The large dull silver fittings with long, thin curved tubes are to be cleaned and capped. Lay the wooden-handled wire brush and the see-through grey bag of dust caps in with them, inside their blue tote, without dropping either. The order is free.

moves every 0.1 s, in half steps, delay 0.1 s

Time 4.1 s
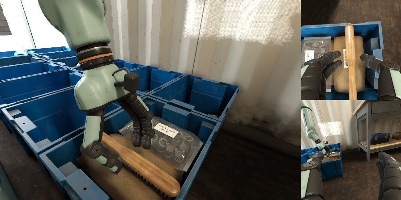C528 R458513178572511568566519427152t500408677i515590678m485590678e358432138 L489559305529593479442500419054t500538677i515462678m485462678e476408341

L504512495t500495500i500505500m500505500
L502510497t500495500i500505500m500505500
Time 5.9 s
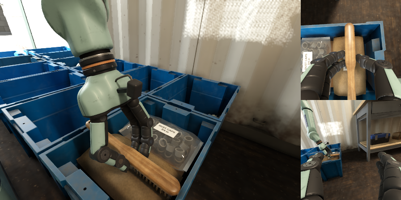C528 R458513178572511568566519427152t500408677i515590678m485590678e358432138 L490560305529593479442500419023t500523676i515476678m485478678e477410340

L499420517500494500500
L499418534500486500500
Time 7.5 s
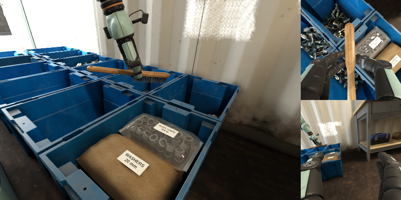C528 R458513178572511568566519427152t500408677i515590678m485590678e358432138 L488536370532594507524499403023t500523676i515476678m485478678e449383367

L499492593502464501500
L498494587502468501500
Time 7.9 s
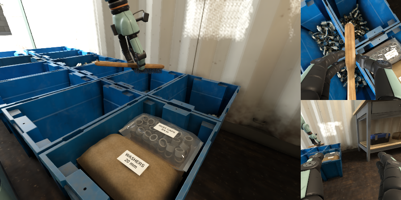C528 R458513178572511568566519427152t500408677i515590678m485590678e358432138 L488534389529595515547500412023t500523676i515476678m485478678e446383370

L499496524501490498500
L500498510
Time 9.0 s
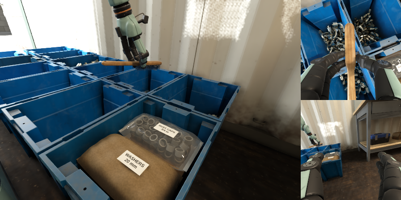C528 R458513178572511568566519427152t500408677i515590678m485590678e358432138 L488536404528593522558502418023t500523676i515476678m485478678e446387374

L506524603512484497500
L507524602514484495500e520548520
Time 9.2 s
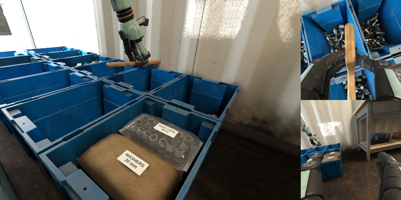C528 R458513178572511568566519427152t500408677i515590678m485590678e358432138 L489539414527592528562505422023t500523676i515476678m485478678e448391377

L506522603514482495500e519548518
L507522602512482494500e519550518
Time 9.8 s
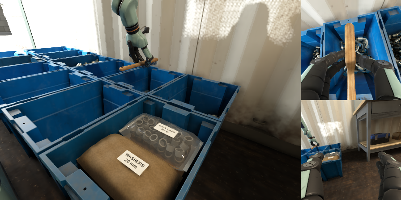C528 R458513178572511568566519427152t500408677i515590678m485590678e358432138 L491547447525586544576511436023t500523676i515476678m485478678e453407383

L499578553510490500500
L497590533509494502500
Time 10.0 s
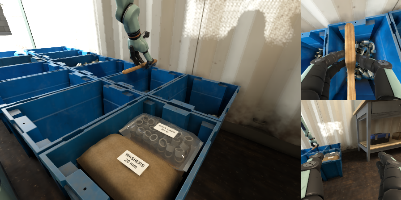C528 R458513178572511568566519427152t500408677i515590678m485590678e358432138 L491553455522585548579514440023t500523676i515476678m485478678e456415385

L495596516508496503500
L494596508506498505500
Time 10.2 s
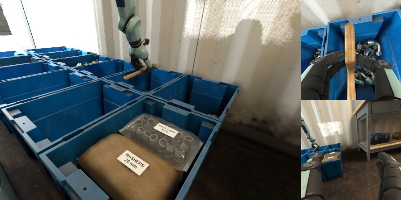C528 R458513178572511568566519427152t500408677i515590678m485590678e358432138 L491562459521583551580516442023t500523676i515476678m485478678e459426386

L493598502506500505500
L493600502506500505500
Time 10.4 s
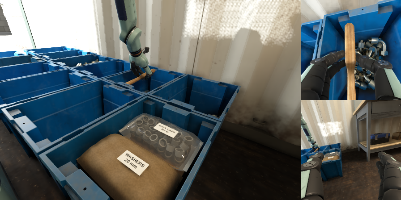C528 R458513178572511568566519427152t500408677i515590678m485590678e358432138 L490572461519583553580518443023t500523676i515476678m485478678e461436385

L492600504505500506500
L493596502504500505500
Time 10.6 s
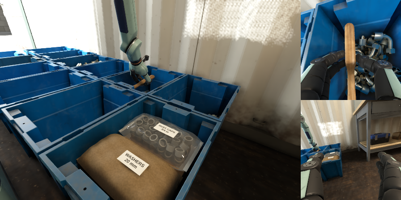C528 R458513178572511568566519427152t500408677i515590678m485590678e358432138 L489583461517582555580521444023t500523676i515476678m485478678e463447383

L494588501505498504500
L493576502505498504500
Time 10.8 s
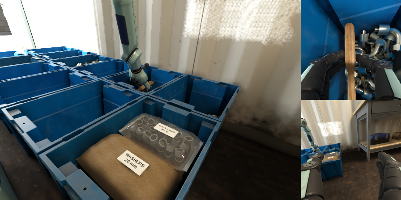C528 R458513178572511568566519427152t500408677i515590678m485590678e358432138 L488593462515582555580523444023t500523676i515476678m485478678e464459381

L494556501t500486495i500514495
L496538502
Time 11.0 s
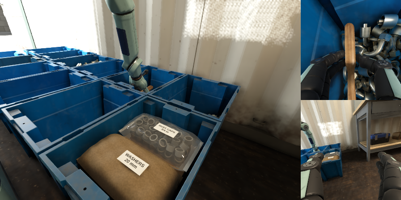C528 R458513178572511568566519427152t500408677i515590678m485590678e358432138 L487601462513581557580525445023t500523676i515476678m485478678e464469378

L497526500
L497524500
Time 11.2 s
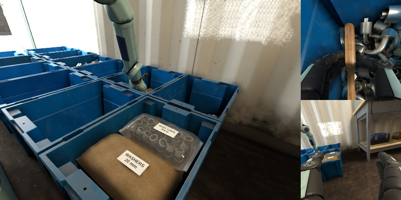C528 R458513178572511568566519427152t500408677i515590678m485590678e358432138 L487605463513581557580526445023t500523676i515476678m485478678e463475376

hold
hold
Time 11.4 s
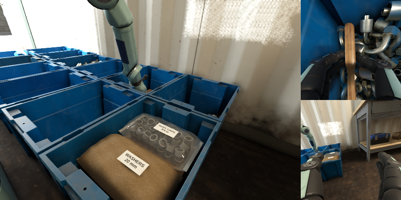C528 R458513178572511568566519427152t500408677i515590678m485590678e358432138 L487608463513581557580526446023t500523676i515476678m485478678e462478376

hold
Lt500493498i500507498m500506498
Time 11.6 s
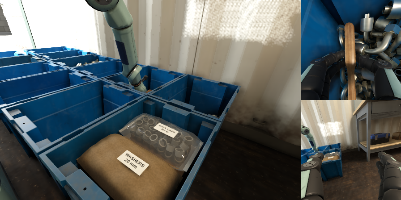C528 R458513178572511568566519427152t500408677i515590678m485590678e358432138 L487608463513581557580526446023t500523676i515476678m485478678e462478376

Lt500501500i500501500m500501500
L500500500i500499500m500499500
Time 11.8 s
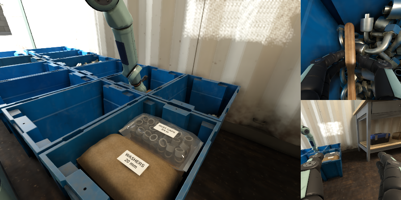C528 R458513178572511568566519427152t500408677i515590678m485590678e358432138 L487608463513581557580526446024t500523676i515476678m485477678e462478376

Lt500501500
L501498498t500501500i500499500m500499500
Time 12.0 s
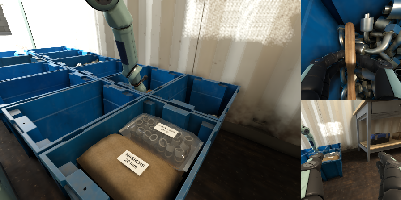C528 R458513178572511568566519427152t500408677i515590678m485590678e358432138 L487608463513581557580526445026t500524676i515475679m485476678e462478376

L501494498t500502500i500499500m500499500
L499484494t500506500i500495500m500495500
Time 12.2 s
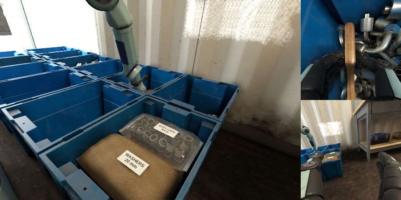C528 R458513178572511568566519427152t500408677i515590678m485590678e358432138 L487608463513581557580526445027t500524676i515474679m485476678e462478376

L497472490t500511500i500492500m500492500
L497450485500502500500t500514500i500490500m500490500
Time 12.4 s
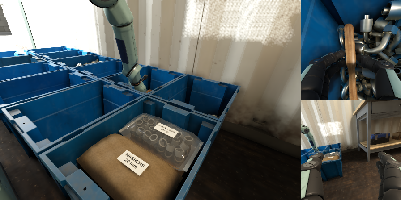C528 R458513178572511568566519427152t500408677i515590678m485590678e358432138 L487606462513581557580526445033t500528676i515472679m485473678e462476376

L496432479497504500500t500512500i500490500m500489500
L500414480493508499500t500510500i500490500m500489500e501384531
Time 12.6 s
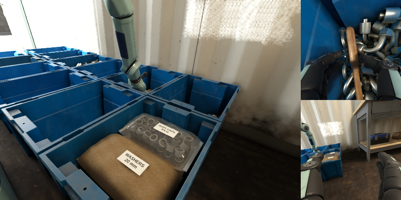C528 R458513178572511568566519427152t500408677i515590678m485590678e357432138 L486600460514581557579526445049t500537676i515465679m485467678e464469378

L504406482488514499500t500509500i500489499m500489499e484376543
Re500500500 L505400486486516499500t500510500i500489499m500488499e464372553
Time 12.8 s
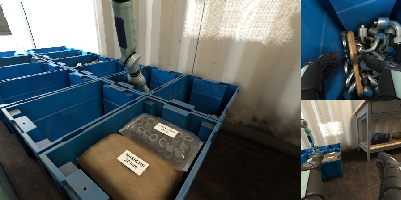C528 R458513178572511568566519427152t500408677i515590678m485590678e358432138 L486591458516582554577524441061t500543676i515459679m485460678e464458381

L509394489483518499500t500511500i500488500m500488500e450372555
L510390490483520499500t500511500i500489500m500488500
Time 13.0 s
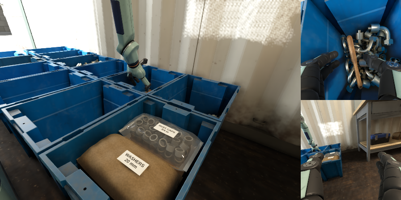C528 R458513178572511568566519427152t500408677i515590678m485590678e358432138 L487581456520585549574520436074t500549676i515452678m485453678e461445386

L509386489481522498500t500511500i500488500m500489500
L508388483481522498500t500511500i500489500m500489500
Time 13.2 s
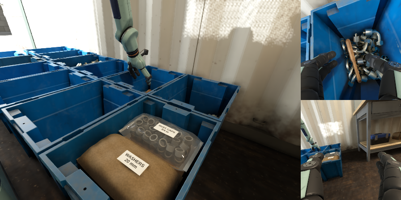C528 R458513178572511568566519427152t500408677i515590678m485590678e358432138 L489569455523587543569516429088t500556677i515445678m485446678e456431390

L508388476483524499500t500511500i500488500m500489500
L509400456484530501500t500511500i500489500m500488500
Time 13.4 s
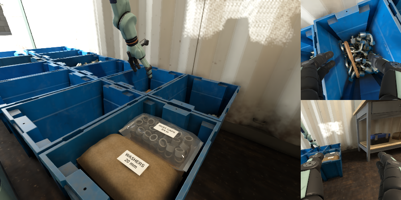C528 R458513178572511568566519427152t500408677i515590678m485590678e358432138 L490558452527589536563511423102t500563677i515438678m485439678e448419395

L508416438489536501500t500512500i500489500m500488500
L508440418493538502500t500510500i500490500m500490500
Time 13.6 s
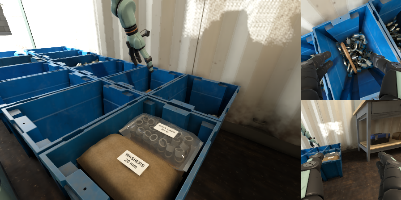C528 R458513178572511568566519427152t500408677i515590678m485590678e358432138 L491548447531591528554508416116t500570677i515431678m485431678e440409396

L509462401497538500500i500494500
L508482392500538500500
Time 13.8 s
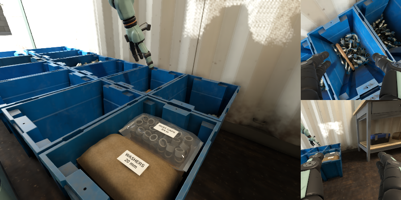C528 R458513178572511568566519427152t500408677i515590678m485590678e358432138 L492542438534591523542507409129t500576677i515425679m485425678e435402396

L505496390502538501500
L506502388503538502500
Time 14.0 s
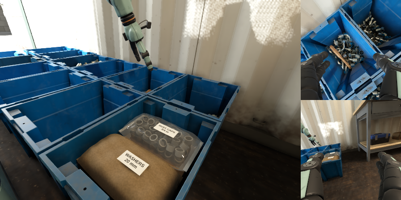C528 R458513178572511568566519427152t500408677i515590678m485590678e357432138 L493541426536591519529508405132t500578677i515424679m485424678e434398394

L506502388504538501500
L506502388504538501500
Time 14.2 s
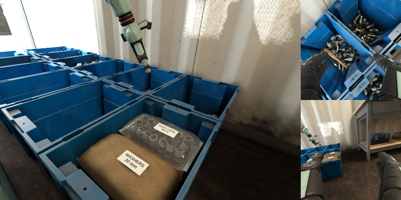C528 R458513178572511568566519427152t500408677i515590678m485590678e358432138 L493541414538591515515510402132t500578677i515424679m485424678e436395391

L506502388504536501500
L506502388506536502500
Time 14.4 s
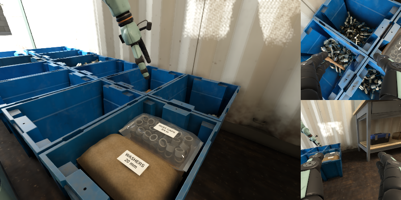C528 R458513178572511568566519427152t500408677i515590678m485590678e358432138 L494541403540591512502512401132t500578677i515424679m485424678e439394388

L507504387506538502500
L509502388504538501500
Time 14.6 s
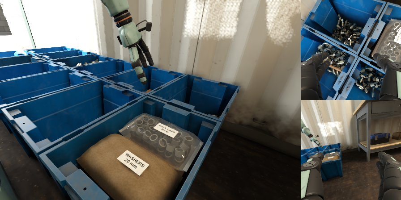C528 R458513178572511568566519427152t500408677i515590678m485590678e358432138 L495541391541591509489514402132t500578677i515424679m485424678e443392383

L508502389504536501500
L508502389504536501500
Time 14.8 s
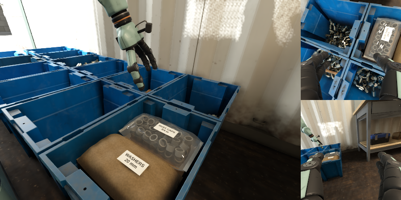C528 R458513178572511568566519427152t500408677i515590678m485590678e358432138 L496542379541591505475516404132t500578677i515424679m485424678e447392378

L507502387506538502500
L505502392506536502500
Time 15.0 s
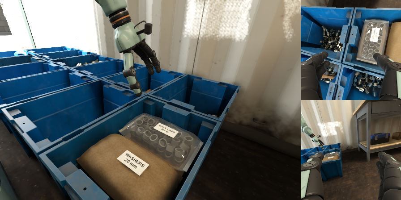C528 R458513178572511568566519427152t500408677i515590678m485590678e358432138 L496542367541591501463518409132t500578677i515424679m485424678e451391373

L506502401504532501500
L506502424503524500500
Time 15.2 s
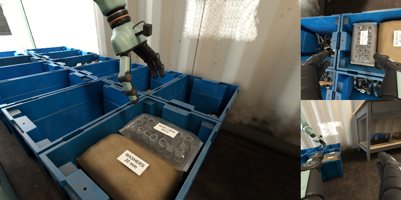C528 R458513178572511568566519427152t500408677i515590678m485590678e357432138 L497542356541591498451520415132t500578677i515424679m485424678e455391367

L503500447502518501500
L501500473
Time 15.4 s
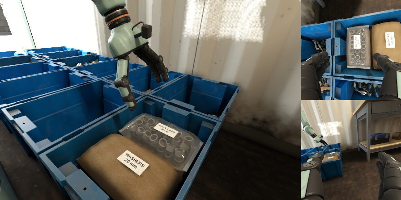C528 R458513178572511568566519427152t500408677i515590678m485590678e357432138 L498542348541591495444521419132t500578677i515424679m485424678e458391362

hold
L501500498500500500500
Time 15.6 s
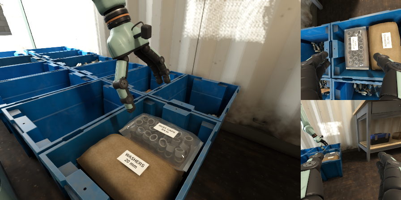C528 R458513178572511568566519427152t500408677i515590678m485590678e358432138 L498542346540591495442521421132t500578677i515424679m485424678e459391361

hold
hold
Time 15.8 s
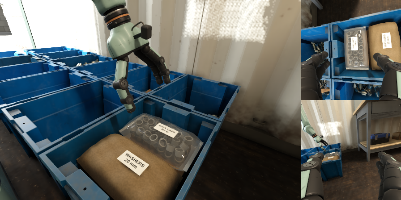C528 R458513178572511568566519427152t500408677i515590678m485590678e358432138 L498542346540591495442521421132t500578677i515424679m485424678e460391360

L503512500501500498500
L508526496505500496500
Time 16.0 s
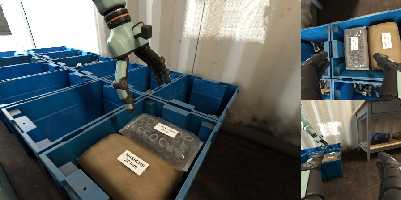C528 R458513178572511568566519427152t500408677i515590678m485590678e358432138 L498542346540591495442521421132t500578677i515424679m485424678e460391360

L516550489508500493500e547552468
L521568486512500491500e561574461
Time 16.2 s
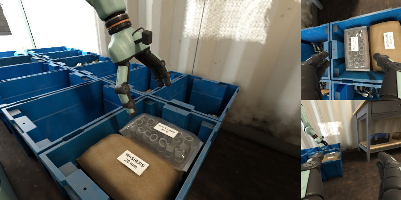C528 R458513178572511568566519427152t500408677i515590678m485590678e358432138 L499546346542591497443523422132t500578677i515424679m485424678e462393359

L524580483512500491500e562588460
L522580484512500491500
